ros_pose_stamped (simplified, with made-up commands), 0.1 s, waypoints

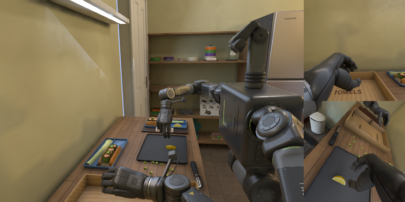R 303 -264 959, -8 -8 -99, 22 97 -10, 30, tips 15 24 125, 24 69 125, 6 70 125, -10 40 66, -21 39 59. L 487 181 1003, 58 -58 -57, -79 -22 -58, 29, tips 15 -25 125, 21 -69 126, 4 -69 125, -12 -70 121, -27 -72 109. Base. Camera 334 699 1404, 6 -96 -26, -100 -5 -2
right_pose: {position: {x: 0.3034, y: -0.2636, z: 0.9594}, orientation: {x: -0.115, y: -0.992, z: 0.045, w: 0.035}}
right_gripper: {position: 0.0300}
right_thumb: {thumb_x: 0.0151, thumb_y: 0.0245, thumb_z: 0.1246}
right_index: {index_x: 0.0235, index_y: 0.0694, index_z: 0.1254}
right_middle: {middle_x: 0.0062, middle_y: 0.0697, middle_z: 0.1255}
right_ring: {ring_x: -0.0096, ring_y: 0.0400, ring_z: 0.0656}
right_little: {little_x: -0.0209, little_y: 0.0393, little_z: 0.0593}
left_pose: {position: {x: 0.4870, y: 0.1812, z: 1.0034}, orientation: {x: -0.628, y: 0.625, z: -0.463, w: 0.000}}
left_gripper: {position: 0.0293}
left_thumb: {thumb_x: 0.0149, thumb_y: -0.0247, thumb_z: 0.1246}
left_index: {index_x: 0.0208, index_y: -0.0692, index_z: 0.1255}
left_middle: {middle_x: 0.0044, middle_y: -0.0688, middle_z: 0.1254}
left_ring: {ring_x: -0.0124, ring_y: -0.0697, ring_z: 0.1212}
left_little: {little_x: -0.0269, little_y: -0.0719, little_z: 0.1092}
base: {forward: 0.0000, left: 0.0000, turn_left: 0.000}

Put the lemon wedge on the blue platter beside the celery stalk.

right_pose: {position: {x: 0.2955, y: -0.2661, z: 0.9594}, orientation: {x: -0.098, y: -0.993, z: 0.049, w: 0.035}}
right_gripper: {position: 0.0298}
right_thumb: {thumb_x: 0.0150, thumb_y: 0.0247, thumb_z: 0.1245}
right_index: {index_x: 0.0235, index_y: 0.0696, index_z: 0.1251}
right_middle: {middle_x: 0.0062, middle_y: 0.0695, middle_z: 0.1255}
right_little: {little_x: -0.0213, little_y: 0.0392, little_z: 0.0587}
left_pose: {position: {x: 0.4871, y: 0.1812, z: 1.0034}, orientation: {x: -0.631, y: 0.626, z: -0.457, w: -0.001}}
left_gripper: {position: 0.0294}
left_thumb: {thumb_x: 0.0148, thumb_y: -0.0248, thumb_z: 0.1246}
left_middle: {middle_x: 0.0044, middle_y: -0.0685, middle_z: 0.1254}
left_ring: {ring_x: -0.0124, ring_y: -0.0688, ring_z: 0.1212}
left_little: {little_x: -0.0270, little_y: -0.0720, little_z: 0.1092}
base: {forward: 0.0005, left: 0.0008, turn_left: 0.000}
